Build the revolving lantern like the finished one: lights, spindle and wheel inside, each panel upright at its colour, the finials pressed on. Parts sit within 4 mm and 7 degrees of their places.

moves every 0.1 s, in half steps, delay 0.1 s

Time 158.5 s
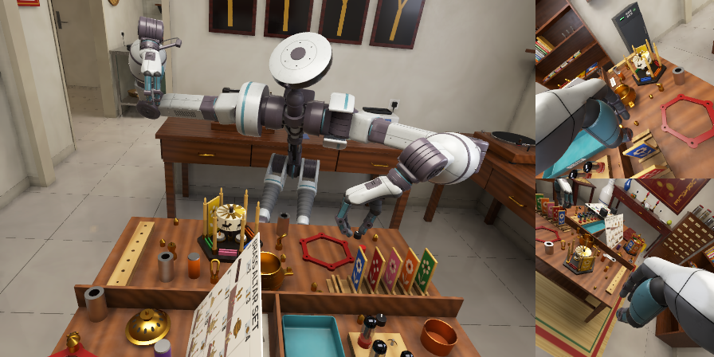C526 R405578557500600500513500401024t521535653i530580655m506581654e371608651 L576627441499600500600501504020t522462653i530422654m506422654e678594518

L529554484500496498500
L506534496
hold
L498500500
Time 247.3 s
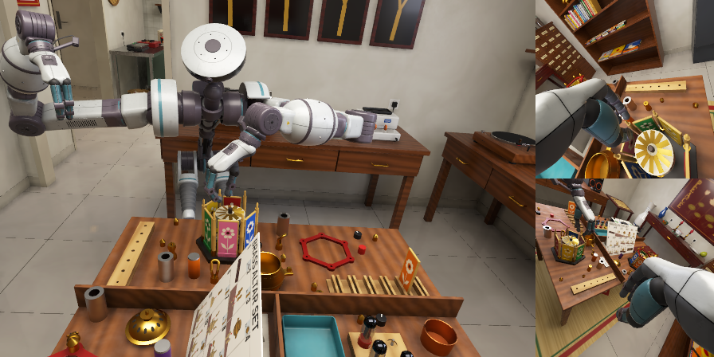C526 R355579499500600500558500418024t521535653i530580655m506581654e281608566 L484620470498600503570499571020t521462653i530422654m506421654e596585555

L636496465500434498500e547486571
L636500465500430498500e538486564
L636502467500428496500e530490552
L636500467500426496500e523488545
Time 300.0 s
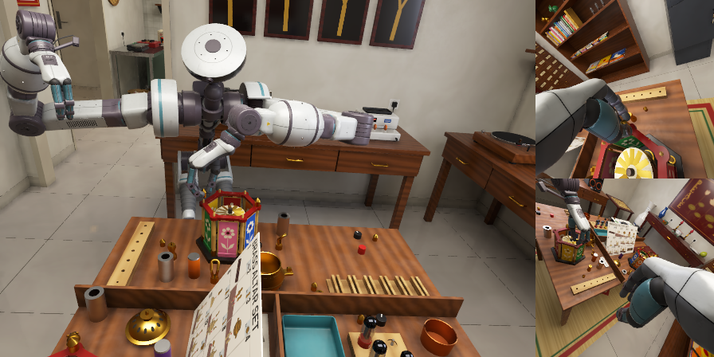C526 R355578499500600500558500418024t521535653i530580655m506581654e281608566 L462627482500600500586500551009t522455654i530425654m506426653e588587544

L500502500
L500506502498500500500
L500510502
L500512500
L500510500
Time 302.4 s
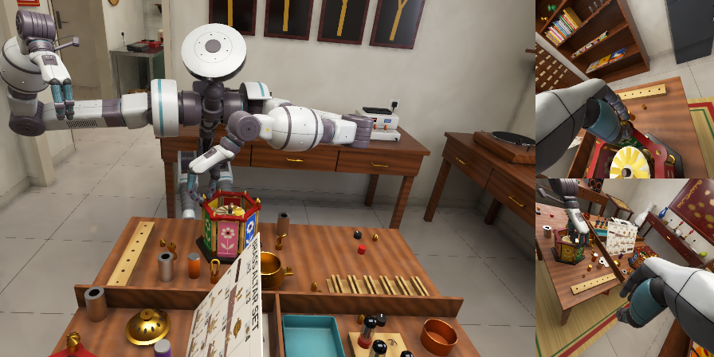C526 R355578499500600500558500418024t521535653i530580655m506581654e281608566 L462632483500600499586501551012t522457654i530424654m506425653e588590544

Lt500502500i500498500m500498500
Lt500507499i500494500m500493500
Lt500508499i500493500m500492501
Li500496500m500495501
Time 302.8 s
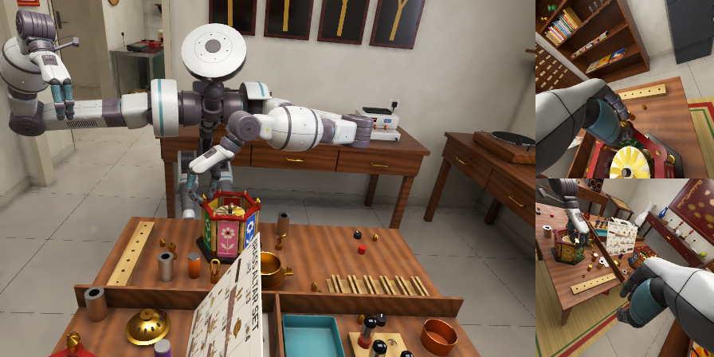C526 R355578499500600500558500418024t521535653i530580655m506581654e281608566 L462632483500600499586501551023t522462653i530419654m506419653e588590544

Lm500499501
L500496500i500502500
L500492500m500502500
L500480498m500502500
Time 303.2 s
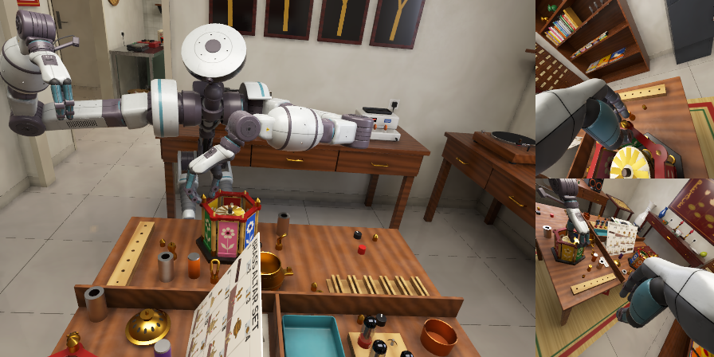C526 R355578499500600500558500418024t521535653i530580655m506581654e281608566 L462631483500600499586501552026t522465653i530419654m506418654e588589544

L500470498
L500472498
L500486500
hold
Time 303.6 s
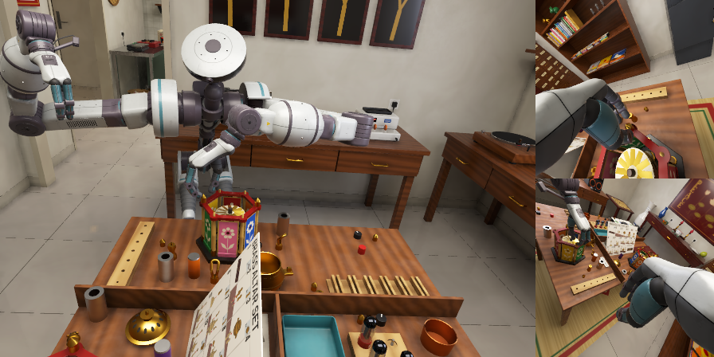C526 R355578499500600500558500418024t521535653i530580655m506581654e281608566 L462626482500600499586501551026t522465653i530419654m506419654e588587544

hold
Lt500499500i500501500m500502500
Lt500497500i500504500m500504500
hold
Lt499497500i500504500m500504500
Lt499497500i500504500m500504500
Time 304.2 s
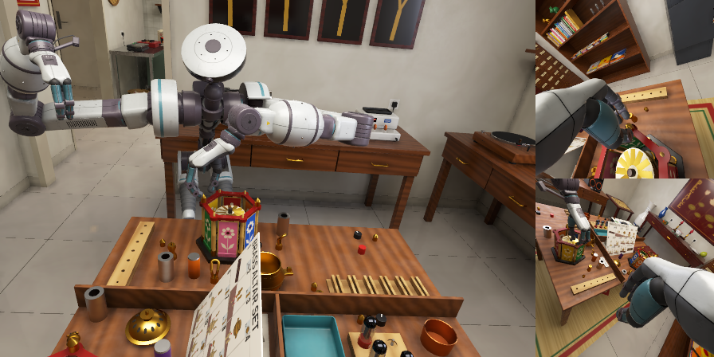C526 R355578499500600500558500418024t521535653i530580655m506581654e281608566 L462626482500600499586501551019t522462653i530423654m506423654e588587544

Lt500497500i500504500m500504500
Lt500497500i500504500m500504500
Lt500497500i500504500m500504500
Lt500497500i500504500m500504500
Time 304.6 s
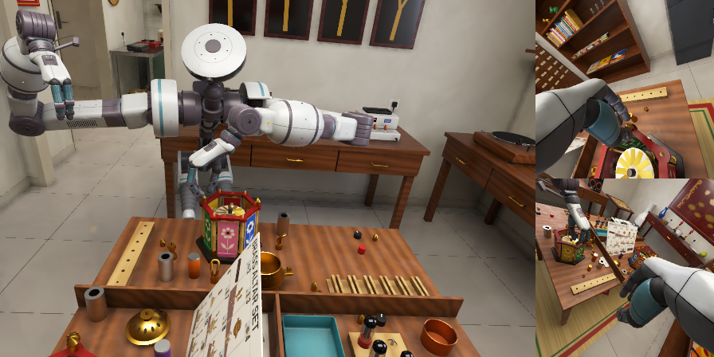C526 R355578499500600500558500418024t521535653i530580655m506581654e281608566 L462626482500600499586501551011t521459653i530427654m506428654e588587544

Lt500497500i500504500m500504500
Lt500497500i500505500m500504500
Lt500497500i500505500m500504500
Lt500497500m500504500
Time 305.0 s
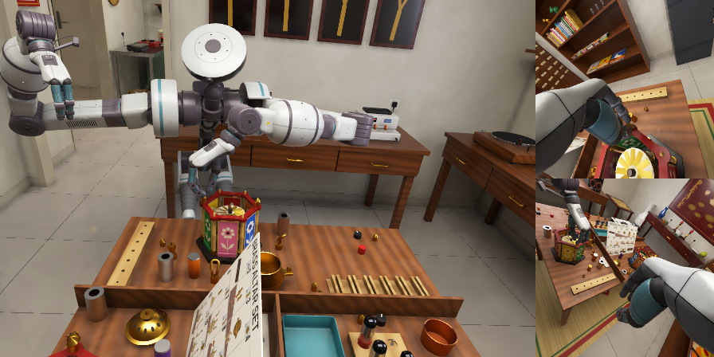C526 R355578499500600500558500418024t521535653i530580655m506581654e281608566 L462626482500600499586501551003t522455653i530433655m506433654e588587544

Lt500496500
L500502500m500501500
L500510500t500496500
L500516500
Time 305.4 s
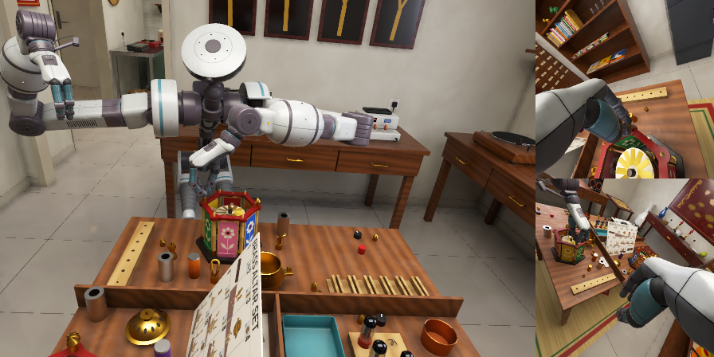C526 R355578499500600500558500418024t521535653i530580655m506581654e281608566 L462626482500600499586501551000t522452653i530435655m506436654e588588544

L500518500t501490496i499508497m500504498
L500518500t502481492i499514494m501507497
L500522500t501486495i499511496m500504499
L500526500t501492497i499508497m500501500
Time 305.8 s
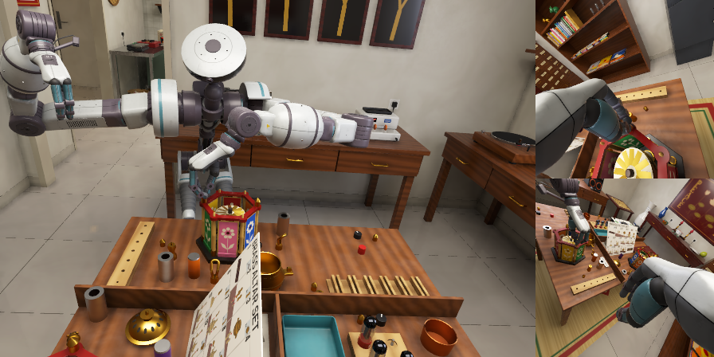C526 R355578499500600500558500418024t521535653i530580655m506581654e281608566 L462629482499600499586501552000t522449652i530435655m506439653e588589544

Lt500497500i499505499m500499501
Li499505498
L502522498
hold
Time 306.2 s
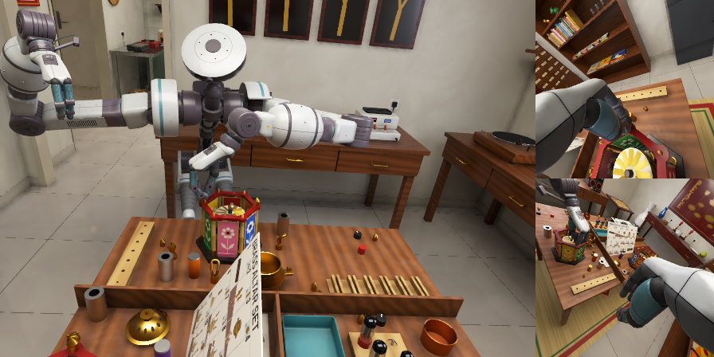C526 R355578499500600500558500418024t521535653i530580655m506581654e281608566 L462629482499600498586502552000t522448652i530433655m506440652e588590544

hold
L502496500t500497499e498488500
L500470498502498500500t500499499i500503499m500499500e494474498
L488452497500496500500t500500499i500501500m500500499e485466491
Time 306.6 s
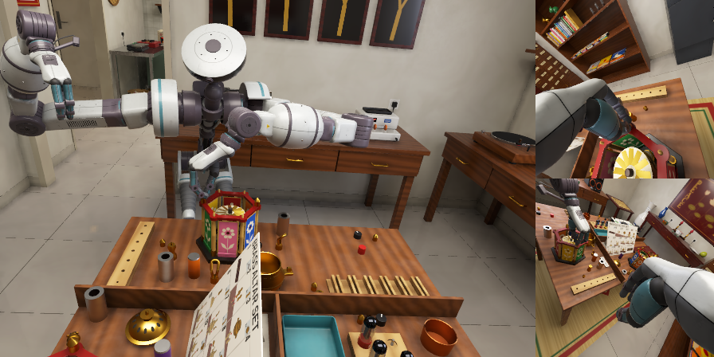C526 R355578499500600500558500418024t521535653i530580655m506581654e281608566 L462627482499600499585501552000t522449653i530434655m506439653e588587544

L470452496500490500500t500504500i500496500m500494500e477462482
L437478492500478500500t500508501i500493500m500490502
L409508484500466500500t500511501i500491500m500487502
L394538481500456500500t500512501i500489500m500487501
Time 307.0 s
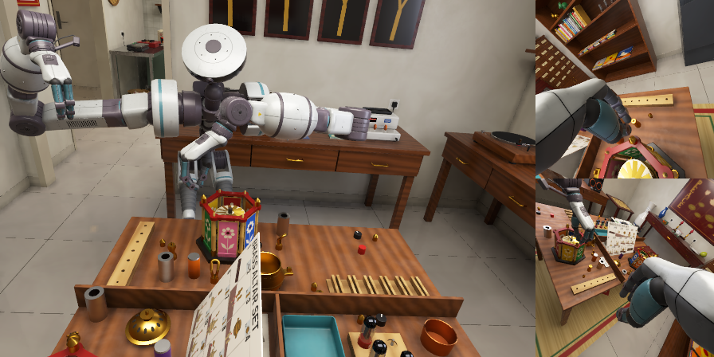C526 R355578499500600500558500418024t521535653i530580655m506581654e281608566 L451622480500600499577501563007t522456653i530428655m506430654e579580536

L397560483500446500500t500512500i500489500m500488500
L413590488500440500500t500509500i500491500m500490500e407504434
L433612490498438500500t500505500e412524440
L460626495498444500500e425546451
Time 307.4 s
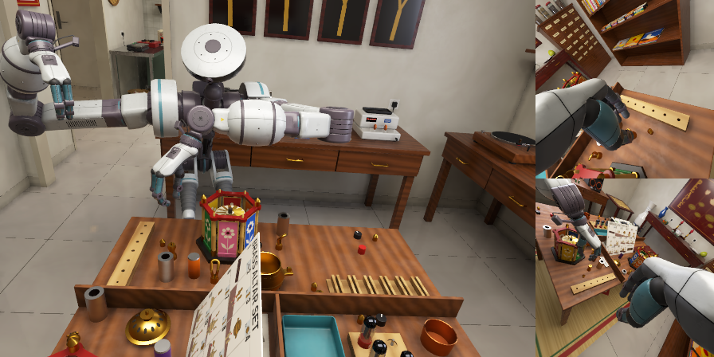C526 R355578499500600500558500418024t521535653i530580655m506581654e281608566 L433638477500600501547500588031t521468653i530416655m506416654e560581522

L478624497498452500500e441558462
L490604499498466500500e460554475
L496580500498480498500
L500544502
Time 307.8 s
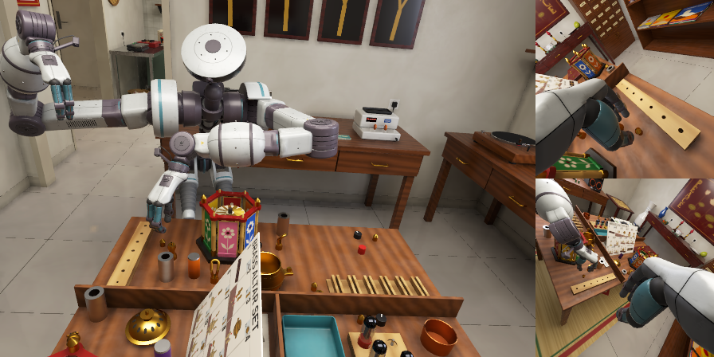C526 R355579499500600500558500419024t521535653i530580655m506581654e281608566 L430659476500600500523500597033t521469653i530416655m506416654e552592516

L500516502
hold
hold
hold
L494512500
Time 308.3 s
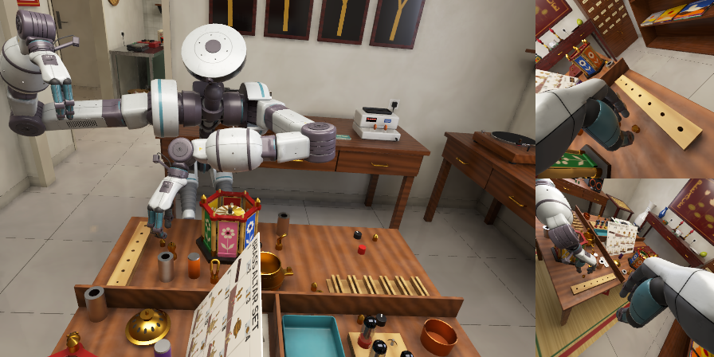C526 R355578499500600500558500418024t521535653i530580655m506581654e281608566 L430661476500600500522500598033t521469653i530416655m506416654e551593516

L490526503
L490538503
L494542500500500502500e496524498
L496542500
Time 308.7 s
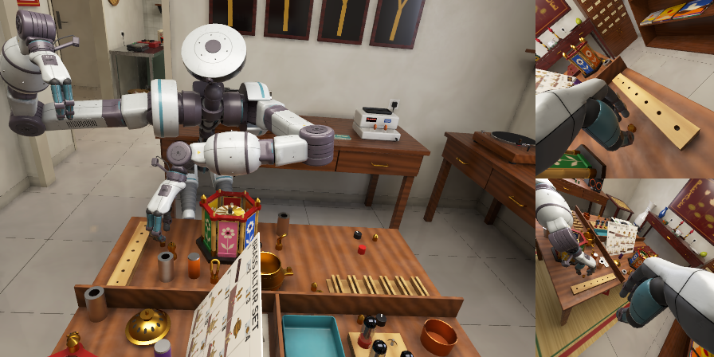C526 R355578499500600500558500418024t521535653i530580655m506581654e281608566 L429667476500600500522500598033t521469653i530416655m506416654e549597515

L498536500
L500524500
hold
hold
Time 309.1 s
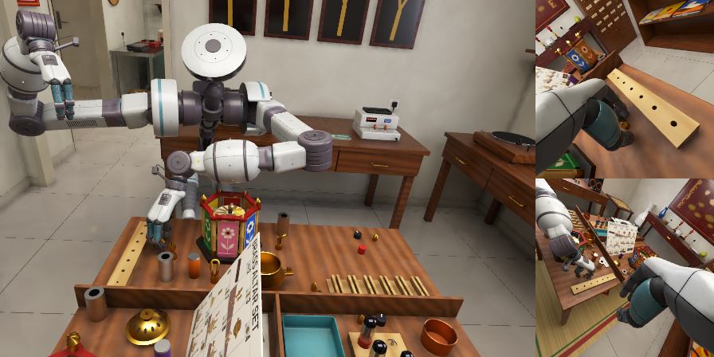C526 R355578499500600500558500418024t521535653i530580655m506581654e281608566 L428673476500600500522500598033t521469653i530416655m506416654e549601515

hold
Lt499496500i500503500m499503500
Li501504499m499504499
Lt500495500m500504499
Lt501495500i500504500m500504499
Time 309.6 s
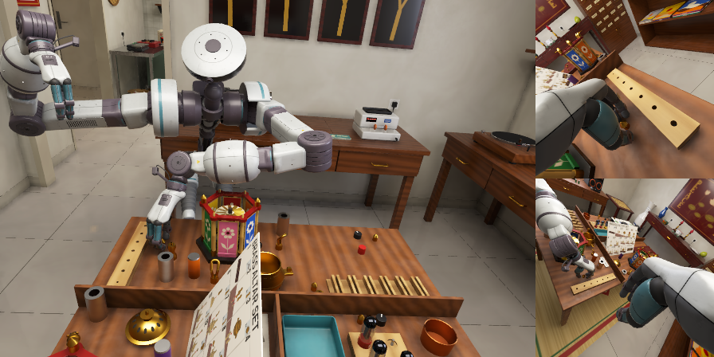C526 R355578499500600500558500418024t521535653i530580655m506581654e281608566 L428673476500600500522500598026t521465653i531419654m505419654e549601515

Lt501494500m500504500
Lt501494500i500503500m500504500
Lt501494499i500505499m500504499
Lt501493499i500505499m501505499
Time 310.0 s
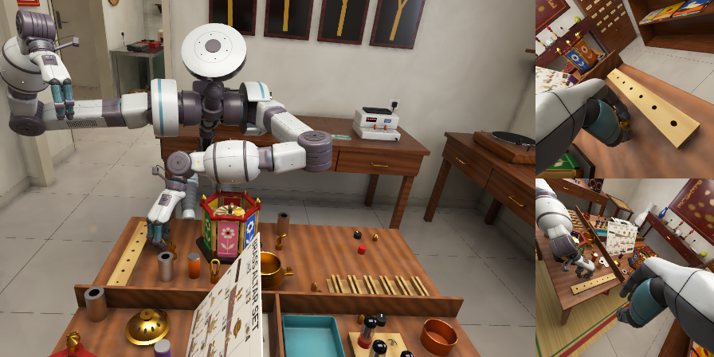C526 R355578499500600500558500418024t521535653i530580655m506581654e281608566 L428673476500600500522500598016t522459653i531422655m505423653e549601515

Lt501494499i499505499m501505499
Lt500494499i499505499m501505499
Lt500493498i499505498m500505497
Lt499491498
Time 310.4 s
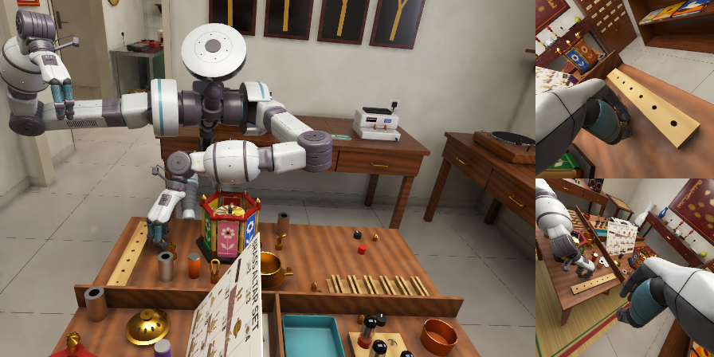C526 R355578499500600500558500418024t521535653i530580655m506581654e281608566 L428673476500600500522500598009t523456653i530426654m506427653e549601515

L500496500m500504498
L500480500
L500456500e502468500
L502422500e502446502
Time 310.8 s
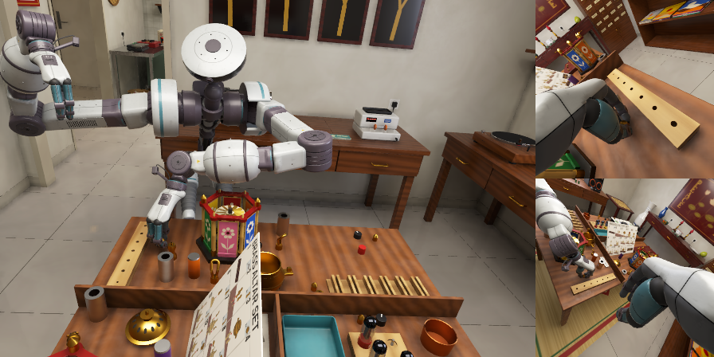C526 R355578499500600500558500418024t521535653i530580655m506581654e281608566 L428670476499600500522500598009t522456654i530427653m506427652e549598515

L506396500e513432507
L516376495e521426515
L528372492e525428520
L545376485502502498500e540430529
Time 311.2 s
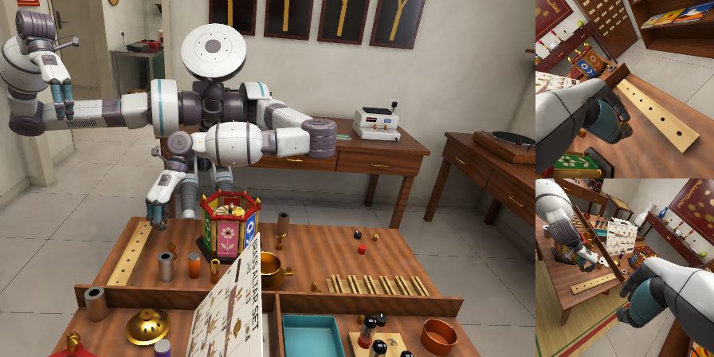C526 R355578499500600500558500418024t521535653i530580655m506581654e281608566 L430649476499600499522501598009t522455654i530427653m506427652e553584518

L563388480e555440538
L586408472500502500500e574454551
L606430467
L618446462
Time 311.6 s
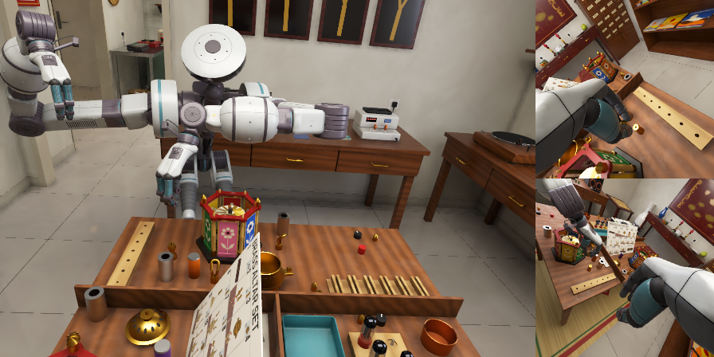C526 R355578499500600500558500418024t521535653i530580655m506581654e281608566 L445628472500600500524500597008t522455654i530427653m506427652e567574528

L618466464
L602486467e568508554
L582504474e553510545
L551524485500502498500e532516526
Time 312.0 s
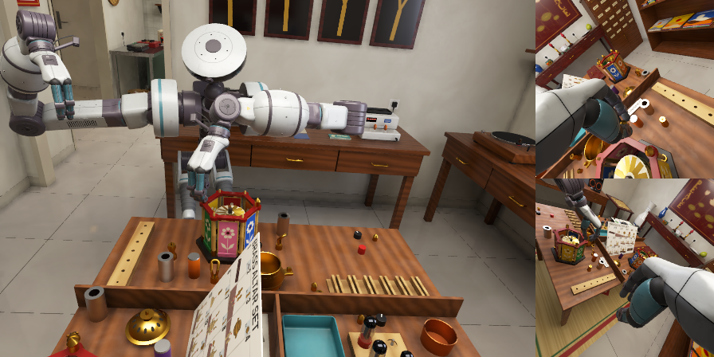C526 R355578499500600500558500419024t521535653i530580655m506581654e281608566 L467622466500600500524500597008t522455654i530427653m506427652e581576539

L524534492e517520511
L506528498
hold
hold
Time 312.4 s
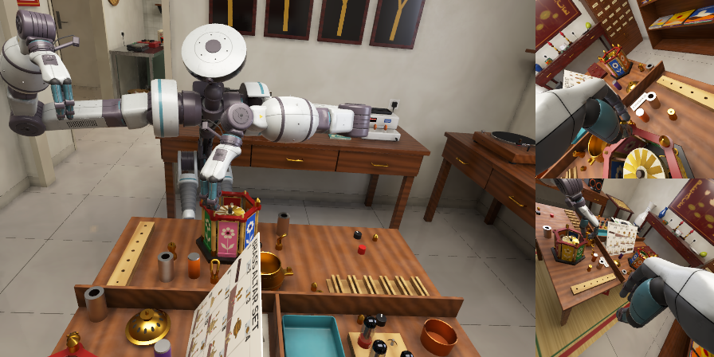C526 R355578499500600500558500418024t521535653i530580655m506581654e281608566 L472627464500600500524500597008t522455654i530427653m506427652e583579541

hold
hold
hold
L498502500
L498506498502500498500
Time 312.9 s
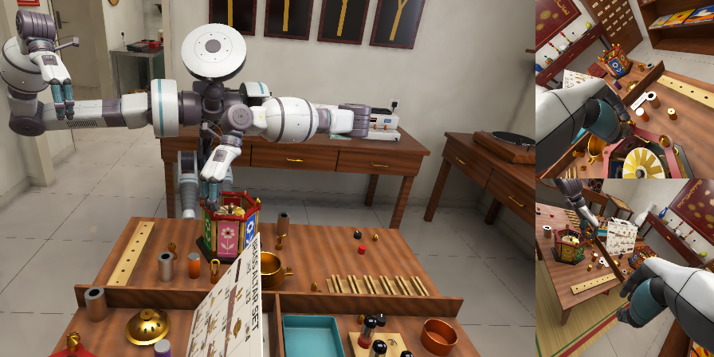C526 R355578499500600500558500418024t521535653i530580655m506581654e281608566 L472627464500600500524500597008t522455654i530427653m506427652e583579541

L498510498
L498510498
L500510500
L500510500
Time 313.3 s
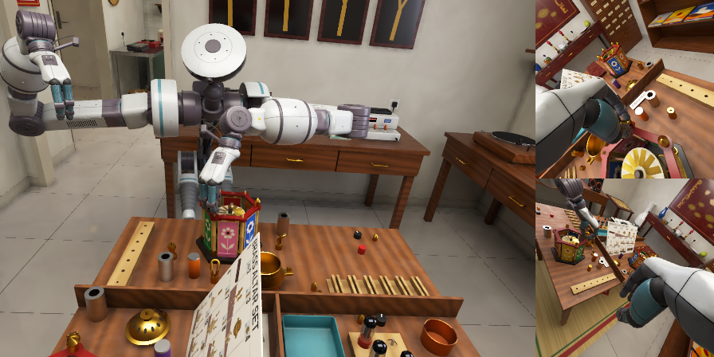C526 R355578499500600500558500418024t521535653i530580655m506581654e281608566 L472629464501600501524499597008t522455654i530427653m506427652e583580540

L500510500
L500510500
L500508500
L500510500
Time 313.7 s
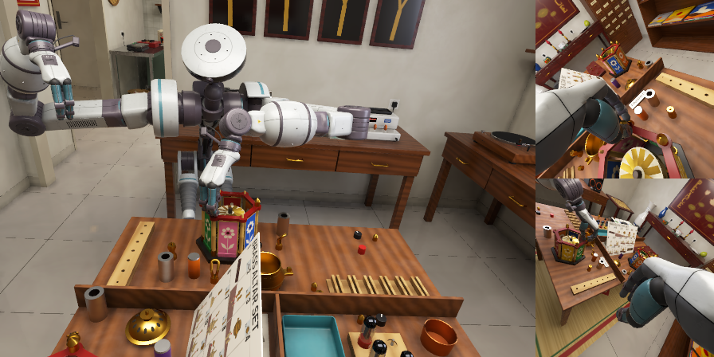C526 R355578499500600500558500418024t521535653i530580655m506581654e281608566 L472631464501600501524499597008t522455654i530427653m506427652e583581540

hold
L500504500
hold
L500502500
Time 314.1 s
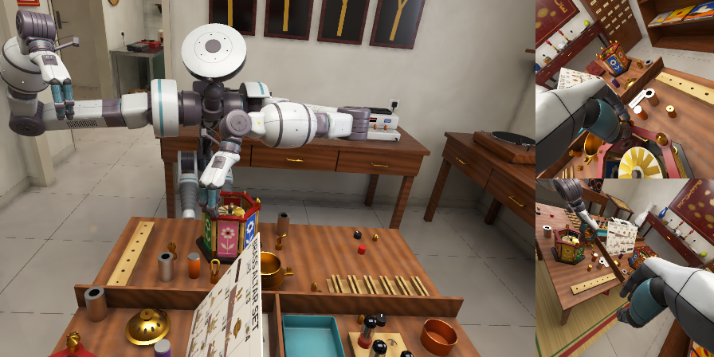C526 R355578499500600500558500418024t521535653i530580655m506581654e281608566 L472632464501600500524499597008t522455654i530427653m506427652e583582540

hold
hold
Lt499494498i500503499m500503499
Lt500498500i500501500m500501500
Lt500501500i500499500m500499500
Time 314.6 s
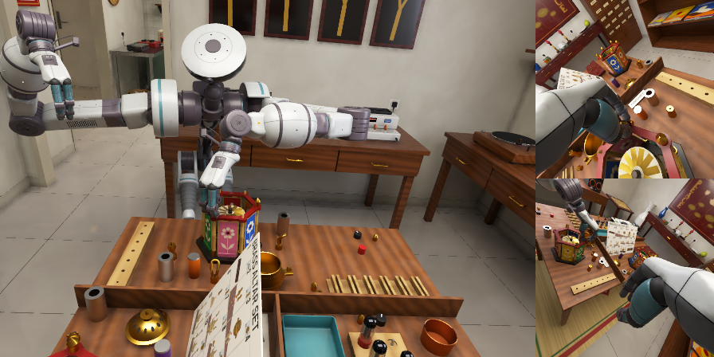C526 R355578499500600500558500418024t521535653i530580655m506581654e281608566 L472632464501600500524499597009t522456654i530427653m505427652e583582540

L500500500
Lt500501500i500499500m500499500
Li500499500m500499500
Lt500503500i500497500m500497500
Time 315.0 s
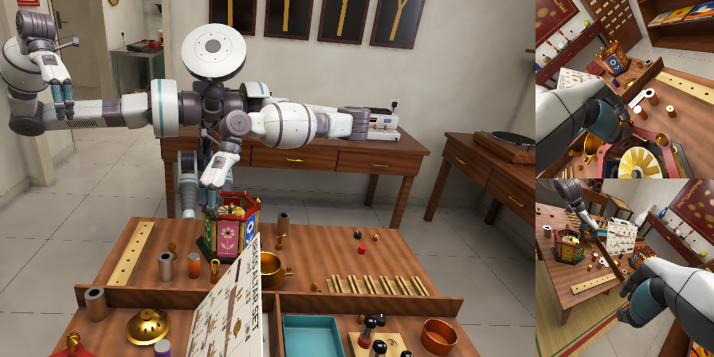C526 R355578499500600500558500418024t521535653i530580655m506581654e281608566 L472632464501600501524499597012t522457654i530425654m505425652e583582540

Lt500507499i500492500m500493500
Lt499507499m500493501
Li500496501m500495502
Lm500499502
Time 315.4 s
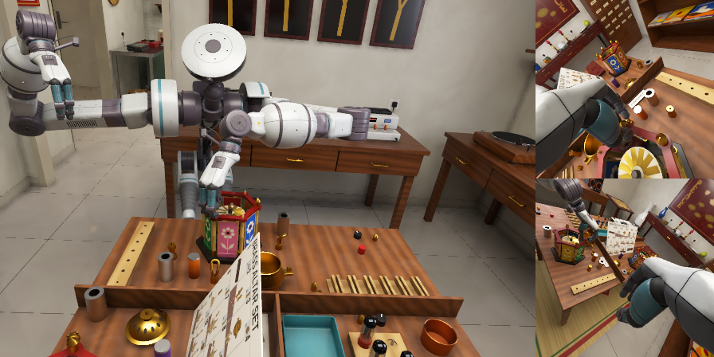C526 R355578499500600500558500418024t521535653i530580655m506581654e281608566 L472632464501600500524499597025t522464653i530418654m505419653e583582540

L500496500i500501501m500501501
L500490500i500502500
L500476500
L502466502
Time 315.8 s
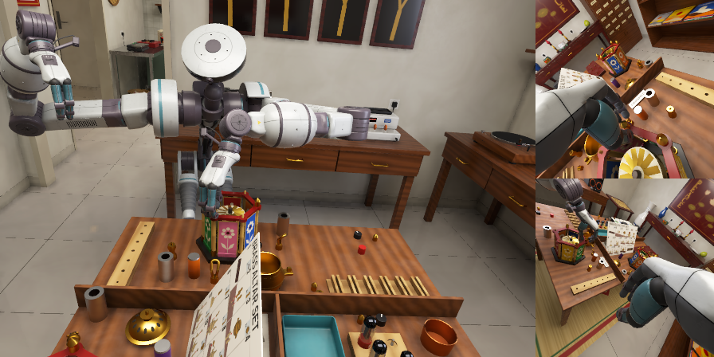C526 R355578499500600500558500418024t521535653i530580655m506581654e281608566 L472630464501600501524499597026t522465653i530419655m505419654e583581540

L502474500e500482504
hold
hold
L500502500
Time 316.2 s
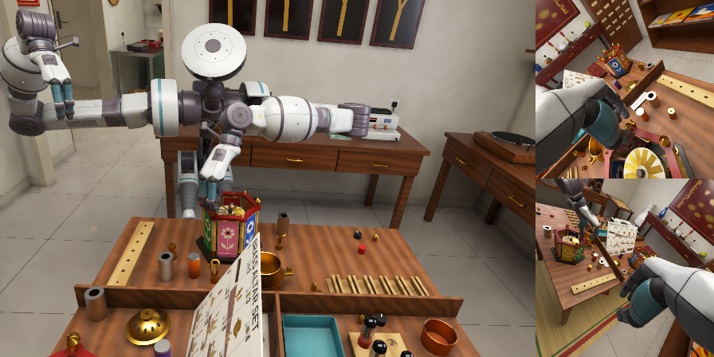C526 R355578499500600500558500418024t521535653i530580655m506581654e281608566 L472626464501600500524499597026t522465653i530419654m505419654e583578540

Li500501500m500502500
Lt500496500i500504500m500505500
hold
Li500504500m500505500
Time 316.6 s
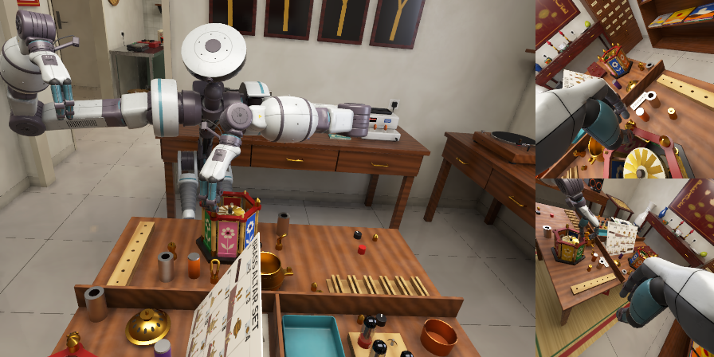C526 R355578499500600500558500418024t521535653i530580655m506581654e281608566 L472626464501600501524499597021t522463653i530422654m505422655e583578540

Lt500497500i500504500m500505500
Lt500497500i500504500m500505500
Lt500497500i500505500m500505500
Lt500497500i500505500m500505500
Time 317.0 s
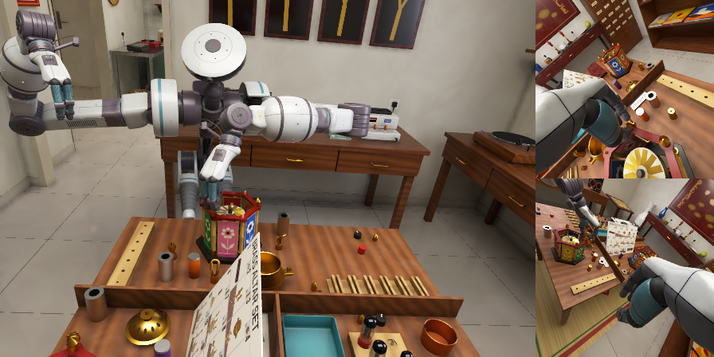C526 R355578499500600500558500418024t521535653i530580655m506581654e281608566 L472626464501600501524499597012t522459653i530426655m505428655e583578540

Lt499497500i500505500m500505500
Lt499496500i500505500m500505500
Lt500496500i500505500
Lt500496500i500504500
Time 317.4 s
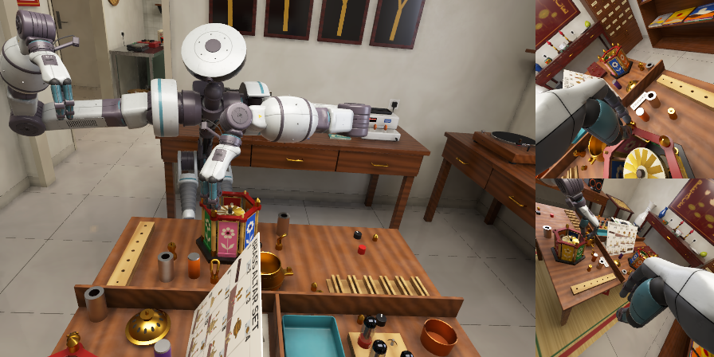C526 R355578499500600500558500418024t521535653i530580655m506581654e281608566 L472626464501600500524499597002t521455653i530432655m505434655e583578540

Lt500496500
L500508500t500496500
L500514500t500496500
L500520500t501492498i499507498m501503499
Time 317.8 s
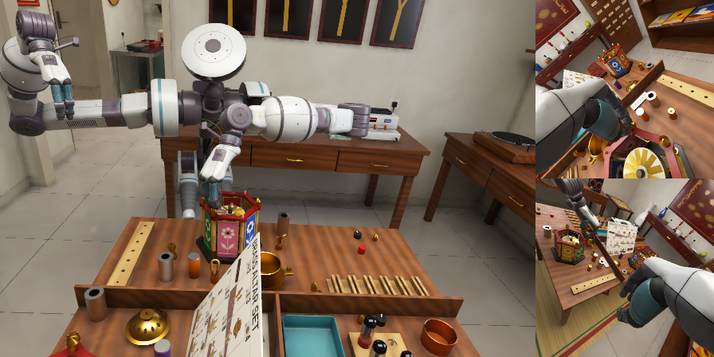C526 R355578499500600500558500418024t521535653i530580655m506581654e281608566 L472627464501600501524499597000t521451653i530435655m505435655e583579540

L500518500t502485494i499512495m501506497
L500522500t501491496i499509497m500504499
L500528500t500496498i500505498m500501500
L500528500m500499501
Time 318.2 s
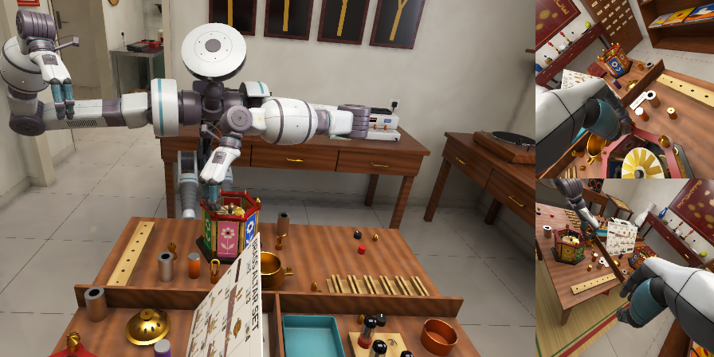C526 R355578499500600500558500418024t521535653i530580655m506581654e281608566 L472628464501600500524500597000t521450652i530435655m506440652e583580540

hold
hold
L502498500t500497499i499504499
L502472500t500499500i500501500m500500501e500478504
